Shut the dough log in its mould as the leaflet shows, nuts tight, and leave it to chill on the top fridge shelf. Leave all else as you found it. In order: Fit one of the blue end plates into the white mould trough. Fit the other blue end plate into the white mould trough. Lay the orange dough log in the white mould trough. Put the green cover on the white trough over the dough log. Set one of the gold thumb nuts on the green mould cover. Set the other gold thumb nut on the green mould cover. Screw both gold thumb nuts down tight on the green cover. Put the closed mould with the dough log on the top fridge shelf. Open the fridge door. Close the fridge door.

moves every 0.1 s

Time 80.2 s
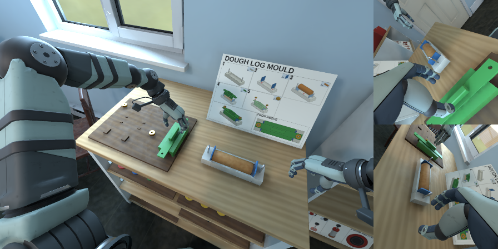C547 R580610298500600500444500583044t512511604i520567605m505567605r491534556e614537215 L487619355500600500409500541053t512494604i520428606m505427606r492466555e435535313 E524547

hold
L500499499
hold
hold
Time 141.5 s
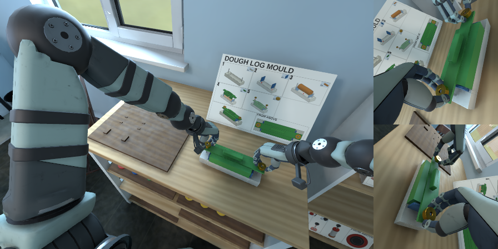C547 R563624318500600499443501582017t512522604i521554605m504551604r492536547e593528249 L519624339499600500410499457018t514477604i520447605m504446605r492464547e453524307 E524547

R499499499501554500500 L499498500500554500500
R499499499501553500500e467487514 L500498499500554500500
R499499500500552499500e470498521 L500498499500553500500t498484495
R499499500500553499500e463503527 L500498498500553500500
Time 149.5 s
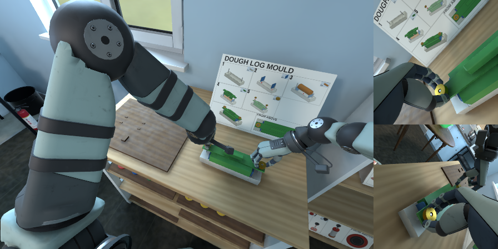C547 R563624319499600499403500525018t512522604i520554606m505553605r492536547e593536257 L519624339500600500459500409018t514476604i520446605m505445605r492465548e469520301 E524547

R499498499500550500500 L498499501500550501500
R499499499500550499500 L498499501500550500500
R499499500500551499500 L498499501500552500500
R499499500500553500500 L498499501500554500500t498485495
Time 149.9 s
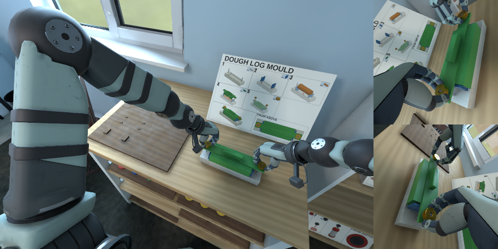C547 R564624319500600499447501585018t512522605i520554606m505552605r492536547e595530249 L519624339499600500408499461018t514476604i520446605m505445605r492464547e453524308 E524547

R499499499500553500500 L499499501500555500500
R499499499500553500500e468489517 L499499501500554500500
R499500500500552499500e467497524 L500499500500552500500
R498500500500550499500 L500499499500551500500
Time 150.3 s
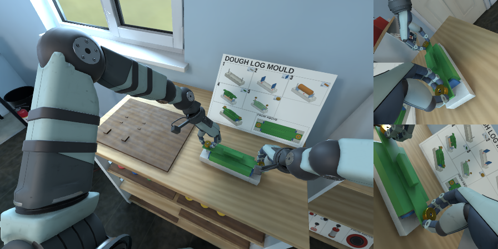C547 R564624319499600499521501598018t512522605i520553606m505552605r492536547e584525254 L519624340500600500407500538018t512477604i520446605m505445605r492464547e455532314 E524547

R498499500500551500500 L501499498500552500500
R498500500500553500500 L501499498500553501500
R498500500499555500500t505517495m500495498 L501499498500554501500
R498500500499555500500 L502499498500555501500
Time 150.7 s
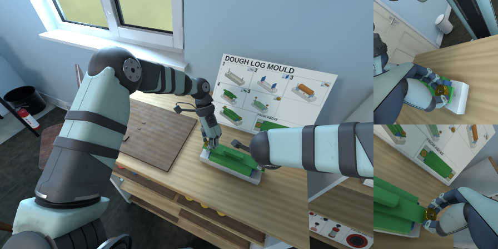C547 R564624319499600500584501555018t511522605i520553606m505553605r492536547e563526265 L518624340500600500461500592018t512477604i520446605m505445605r492464547e469541318 E524547

R498500500500555499500 L502499498501555501500
R498500499499556500500 L502499497501555501500
R498500499499550500500 L502499497500549501500
R497500499500537500500e485532518 L502499497500539501500
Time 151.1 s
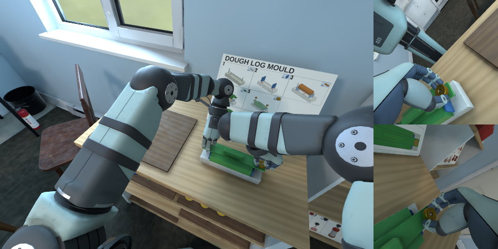C547 R564624319500600500598500480018t512523604i520554606m505553605r492536547e549538274 L518624340500600500537500593018t512477604i520446605m505445605r492464547e485548315 E524547

R497500498500520501500 L501498497501525500500
L501498497501511500500
hold
Rt504513496
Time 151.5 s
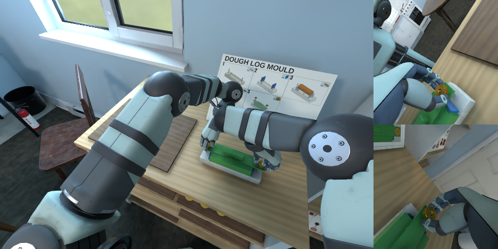C547 R564624319500600500593500463018t513523604i520555606m505553605r492536547e548543277 L518624340500600500557500582018t513477604i520446605m505445605r492464547e490549313 E524547

Rt503515496i498488496m499494497
R498500499t501508498i499494498m500497498 Lt500492498i500503499m500504499
Rt499500500i500499500m501500500 Lt500501500i500501500m500501500
Rt500499500i500501500m501501500 L501499498i500499500m500499500
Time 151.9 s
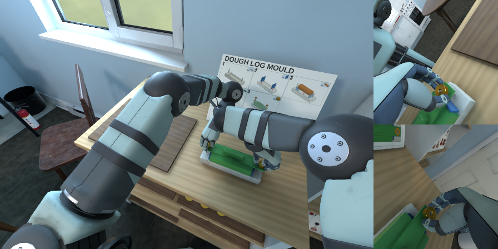C547 R564624319500600500593500463019t514523604i520556606m505554605r492536547e548543277 L518624339500600500557500582020t513478604i520445605m505444605r492464547e490549313 E524547

Rt500499500
Rt500499500i499500500m500501500 Lt499500500i500499500m500499500
Rt500498500i499500500 L501500498500499500500t499501500m500499500
R499500499500494500500t500495500i499504499m500505500 L500499498500493500500t499505500i499495500m500495500
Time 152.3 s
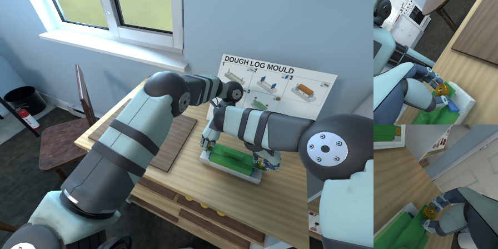C547 R564624319500600500593500463023t513522604i520559606m506556605r492536547e548543277 L519624340500600500557500582023t513479604i520443605m505443605r492464547e490549313 E524547

R500500499500483500500t500494500i500506499m500508500r500499504e501486493 L499499499500483500500t500505500i499494500r500501504
R500499498500469500500t499496500i500506499m499508500r500499505 L499499499500469500500
R500499498501457500500i500502500m500503500r500500505 L499499499500456499500t500501500i500498500r500501505
R500499498501449500500i500499500m500499500r500499505 L499499499500448499500r500501505
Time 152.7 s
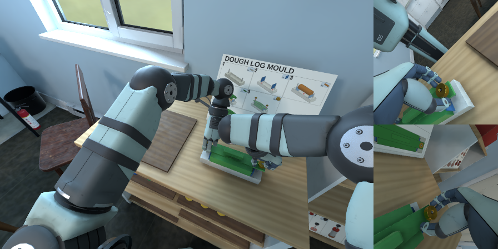C547 R564624319500600499600500495035t513517604i520564605m505564605r492535551e552534271 L519624339500600500527500596032t512483604i519438605m505438605r492465551e481547316 E524547

R500499498501446501500i500498500 L499499499500445499500
R500498499500446501500 L500499498500445499500
R501498499501446500500i500499500r500500501 L500499499500445500500e460479498
R501499499501447500500r500500501 L500499499500446500500
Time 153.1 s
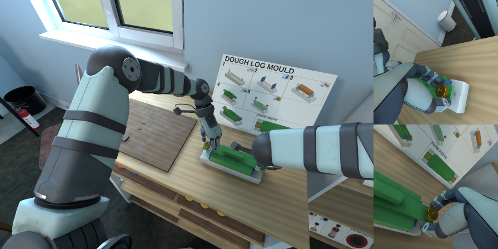C547 R564624319500600499566501575034t513516604i520563605m505562605r492534555e567524262 L519624340500600500439500579032t512483604i520438605m505438605r492466555e465538317 E524547

R501499499501448501500e550498473 L500499499500448499500
R501499499501449501500e544501474 L500499500500448499500
R501498499501448500500 L501499500501448499500
R502498499501447500500 L501498500501448499500
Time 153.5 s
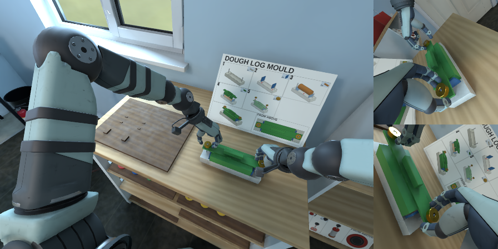C547 R563624319500600500495500600033t513516604i520562605m505562605r492534555e585524251 L519624340500600500401500514032t512483604i520438605m505438605r492466555e452530313 E524547

R502500500500447500500 L500499499500447499500
R502500500500447500500 L500499500500446499500
R501500500500447500500 L500499500501447499500
R501500499500448501500 L501499500501448500500e537489487
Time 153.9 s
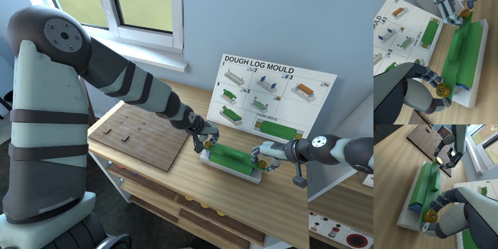C547 R563624319500600500433500574033t513516604i520562605m505562605r492534555e594531251 L518624340500600499415500447032t512483604i520438605m505438605r492466555e456522306 E524547

R501500499500448501500 L501499499500448500500e537500496
R501500499501448500500 L501499499500447499500e545505495
R499500499501447500500 L500500500500446499500
R498500498500446500500 L501500499500445499500
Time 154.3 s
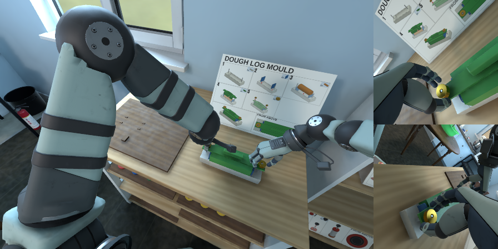C547 R564624319499600501400499495033t513516604i520562605m505562605r492534555e590539262 L518624340500600499486499401032t512483604i520438605m505438605r492466555e474522302 E524547

R499500498500446499500 L501499498500445500500
R499500498500446499500 L500500498500445500500
R499500498500446500500 L500501498500445500500
R499500499499449500500 L500501498500447500500
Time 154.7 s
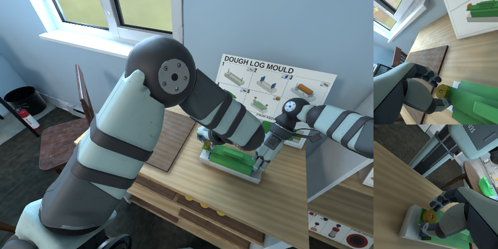C547 R564624319499600501435500424033t513516604i520562605m505562605r492534555e577548274 L518624340500600500563500422032t512483604i520438605m505438605r492466555e493530298 E524547

R499499499499459499500 L500500498500458499500e528525496
R498499498500471499500 L500500498500470499500
R498499498500485500500 L499499498500485500500
L499499498500495500500
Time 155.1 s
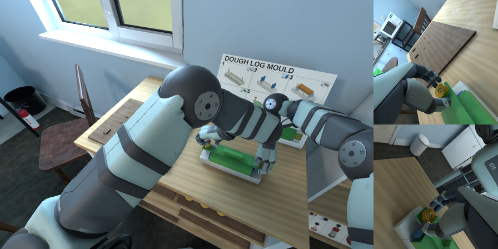C547 R563624319499600500475499403033t513516604i520562605m505562605r492534555e568551278 L519624339500600500591500459032t512483604i520438605m505438605r492466555e501538296 E524547

hold
hold
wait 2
L499500500
R500499498
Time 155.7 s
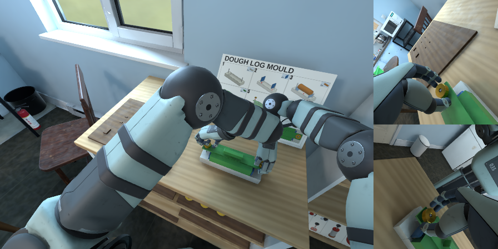C547 R563624319499600499475499403033t513516604i520562605m505562605r492534555e568552278 L519624340500600500591500459032t512483604i520438605m505438605r492466555e501538297 E524547

hold
L499500499
hold
Ri500499500m500499500 Lm500501500
R499500500501500499500t500504500i500496500m500496500 Lt500496500i500503500m500504500
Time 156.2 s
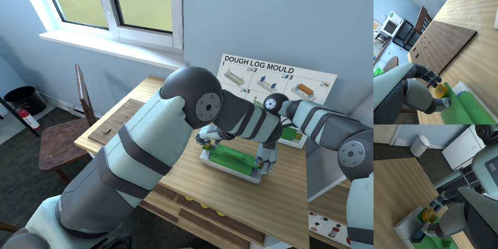C547 R563624319499600499474499403033t513516605i520562605m505561605r492534555e568551278 L519624340500600500591500459032t512483604i520438605m505439605r492466555e501538297 E524547

R499500501t500505500i500495500m500495500 L498500499499500500500t500495500i500504500m500505500
Rt500505500i500495500m500495500 Lt500495500i500504500m500505500
Rt500505500i500495500m500495500 Lt500496500i500504500m500505500
R499499499t500499500i500495500m500495500 Lt500498500i500504500m500505500
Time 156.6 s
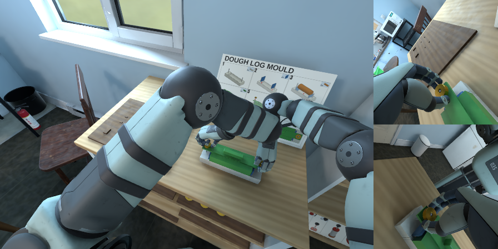C547 R563624319500600500474500403022t513521605i520556606m505555605r492534555e568552278 L518624340500600499591500459022t512479605i520443605m505444606r492466555e501538297 E524547

Rt500499500i500499500m500495500 L499499498t500501500i500504500m500501500
Rm500494500 Li500504500
Rt500506499i500496499m500498499 Lt500498500i501500500m500502499
Rt501512497i499493498m500496497r500500498 Lt501492498i500503499m500505498
Rt501511498 Lt501487497i499505498m500507497r500500497
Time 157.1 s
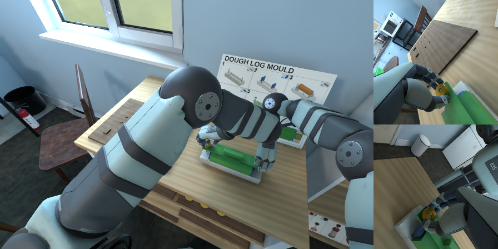C547 R563624320500600500474500403020t513521604i520555606m506553605r492534555e568552278 L518624339500600499591500459020t513478605i520445605m505445606r492466555e501538297 E524547

Rt501511498m499495498r500500497
Rt501511497i499493498 Li499505499m500507498
Rr500500498 Lr500500498
Rr500500498 Lt501488497r500500498
R499500499501507500500r500500498 L499499499500507500500i499506498m500507497r500500498
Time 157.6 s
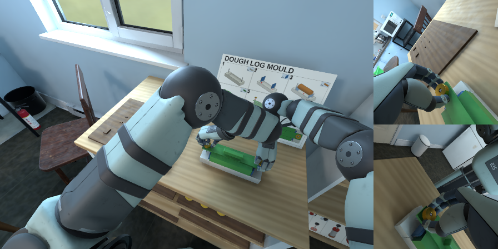C547 R563624320500600500474500403019t513522604i520554605m505552605r492534551e568552278 L518624339500600499591500459019t513477604i520446605m505446606r492466551e501538297 E524547

R499499499501517500500 L499499499500518500500r500500498
R500499498500531500500r500500498 L499499500500531501500r500500498
R500499498500543500500 L499499500501543501500t500487496r500499498
R500499498500551500500 L499499499501551500500
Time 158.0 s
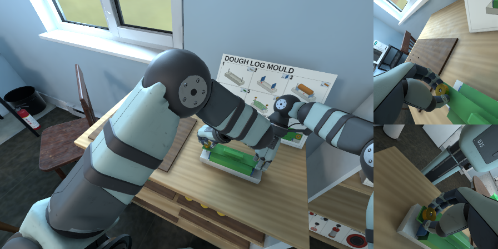C547 R563624319500600501437501423018t511522604i520554605m505552605r492534549e575549274 L518624340499600500566500425018t513478604i520446605m505446605r492466549e495530296 E524547

R499499498500553500500t503512497i499493498r500501498 L499499498500553500500t500486496m500507498
R499499499500554500500t504514497i499492498m500494498 L499499499500553500500t500485495i499507498m500508497r500499499
R499499499501554501500t504516496m500494497e529480470 L498499499500553500500t499485496
R499498499501552501500r500501499 L498499499500552500500
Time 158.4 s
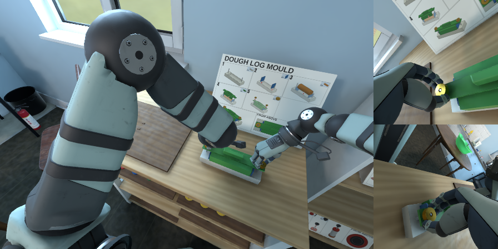C547 R563624320500600501400500490018t511522604i520554605m505551605r492535547e588540264 L518624340500600500493500400018t514477604i520445605m505446605r492465547e479522299 E524547

R499498499500551500500 L498499499500551500500r499499499
R499499499500550500500i498491497 L498499500500550500500e446505520
R498498499501550500500 L498499500500550500500
R498498499501550500500 L498499500500551501500
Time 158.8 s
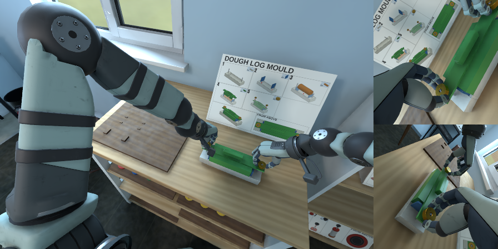C547 R563625319501600500421500561017t511522604i520554605m505551604r492536547e594532252 L518624339500600500427500432018t513477604i520446605m505446606r491464546e456523306 E524547

R499499500500551501500e496487490 L499499500500552501500
R499499500500552501500 L499499500500553500500
R499499500500552500500 L499499500500553500500
R498499500500552499500 L500499500500553500500
